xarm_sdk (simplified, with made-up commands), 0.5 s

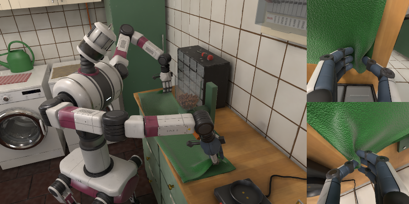R 779 -19 937, 22 30 -93, -34 92 21, 3, tips 0 -7 143, 23 6 145, 0 13 147, -23 5 145. L 265 554 904, -1 1 -100, -69 72 2, 22, tips 0 20 145, 23 -20 146, 0 -20 146, -23 -19 146. Camera 920 -774 1640, -43 76 -49, 88 47 -6
right.set_servo_cartesian([779.4, -19.4, 936.6, 167.2, 17.7, -163.5])
right.set_gripper_position(18)
right.move_thumb(0.0, -7.0, 142.8)
right.move_index(23.0, 6.1, 144.9)
right.move_middle(0.0, 13.3, 147.1)
right.move_ring(-23.0, 5.4, 144.5)
left.set_servo_cartesian([265.2, 554.2, 904.0, 179.0, 0.0, -136.1])
left.set_gripper_position(148)
left.move_thumb(0.0, 19.7, 144.5)
left.move_index(23.0, -20.0, 146.3)
left.move_middle(0.0, -19.9, 146.4)
left.move_ring(-23.0, -19.0, 145.9)

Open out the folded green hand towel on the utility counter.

right.set_servo_cartesian([779.6, -19.3, 936.5, 167.2, 17.7, -163.5])
right.set_gripper_position(0)
right.move_thumb(0.0, 1.9, 138.7)
right.move_index(23.0, 3.4, 143.8)
right.move_middle(0.0, 3.5, 143.6)
right.move_ring(-23.0, 3.5, 143.6)
left.set_servo_cartesian([270.3, 548.7, 904.2, 178.6, -0.1, -136.0])
left.set_gripper_position(2)
left.move_thumb(0.0, 5.5, 139.2)
left.move_index(23.0, -11.9, 144.2)
left.move_middle(0.0, -11.9, 144.3)
left.move_ring(-23.0, -11.3, 144.1)
